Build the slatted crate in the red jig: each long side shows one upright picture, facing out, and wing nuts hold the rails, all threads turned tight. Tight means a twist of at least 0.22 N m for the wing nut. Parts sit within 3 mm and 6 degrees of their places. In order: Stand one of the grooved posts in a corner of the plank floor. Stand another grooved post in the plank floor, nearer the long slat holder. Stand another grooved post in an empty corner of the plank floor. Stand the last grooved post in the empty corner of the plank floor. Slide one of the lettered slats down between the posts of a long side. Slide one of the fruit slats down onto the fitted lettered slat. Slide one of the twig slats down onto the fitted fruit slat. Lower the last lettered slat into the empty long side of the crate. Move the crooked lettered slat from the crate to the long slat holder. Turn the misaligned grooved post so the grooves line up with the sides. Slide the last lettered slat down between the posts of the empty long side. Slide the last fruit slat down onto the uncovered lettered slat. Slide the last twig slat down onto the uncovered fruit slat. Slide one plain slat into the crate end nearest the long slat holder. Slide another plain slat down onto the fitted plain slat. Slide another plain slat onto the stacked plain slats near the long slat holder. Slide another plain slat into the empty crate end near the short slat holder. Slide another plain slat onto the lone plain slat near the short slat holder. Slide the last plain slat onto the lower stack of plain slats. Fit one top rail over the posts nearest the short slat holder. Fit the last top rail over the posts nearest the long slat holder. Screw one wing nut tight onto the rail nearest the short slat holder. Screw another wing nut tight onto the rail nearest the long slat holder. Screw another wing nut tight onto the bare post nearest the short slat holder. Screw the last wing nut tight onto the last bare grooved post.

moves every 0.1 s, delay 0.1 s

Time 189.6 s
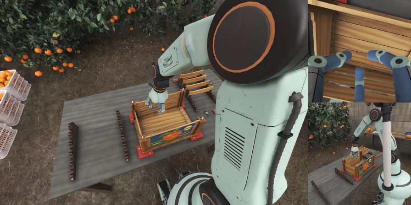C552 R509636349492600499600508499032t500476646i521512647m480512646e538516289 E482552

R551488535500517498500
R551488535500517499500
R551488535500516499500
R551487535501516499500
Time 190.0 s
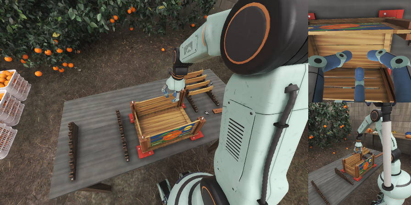C552 R534630366493600500595507471032t500476646i521512647m480512646e546519295 E482552

R550487535501517498500
R550487535500517499500
R550488535500516499500
R551488535501516499500
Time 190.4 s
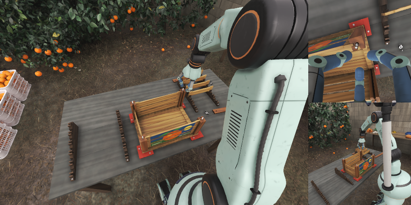C552 R556624381494600502585506448032t500476646i521512647m480512646e554524304 E482552

R550488534501516499500
R550490534500517499500
R549502534500520500500
R545517531501522500500
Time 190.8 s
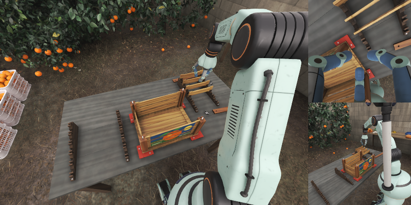C552 R577620396495600503569505428032t500476646i521512647m480512646e564534315 E482552

R533536523501522500500
R518551513501521500500
R506555506502518499500
R501552501501514499500
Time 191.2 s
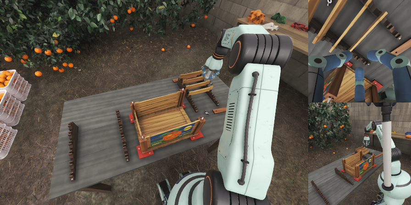C552 R590637405496600504543506410032t500476646i521512647m480512646e569546324 E482552

R499540499501509500500
R499526500501505500500
R500512500
R500504500
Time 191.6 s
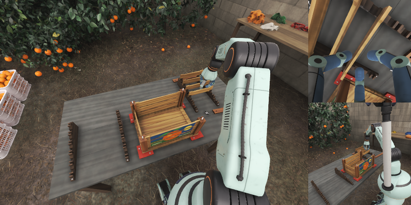C552 R590651405497600506532507405032t500476646i521512647m480512646e570550326 E482552

hold
hold
R500507499t500504500i496498500m503498500
R500514499
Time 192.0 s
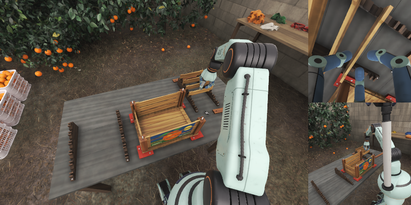C552 R590653405497600506532507405032t500476646i521512647m480512646e570551327 E482552

R500518500t500504500i496498500m503498500
R500517500t500504500i495497500m504498500
R500515499t500504500
R500512499t500504500i495497500m504498500
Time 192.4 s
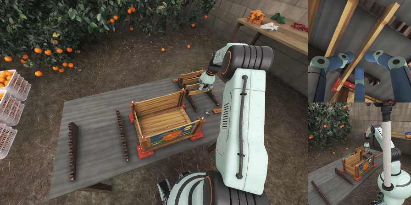C552 R590659405497600506532507405023t500481646i517510647m483510646e570554328 E482552

R500507500t500504500i495497499m504498500
R500502500499500499500t500504501i495497500
Rt500504500i495497500m504498500
R500500500500500500500t500499500m504498500
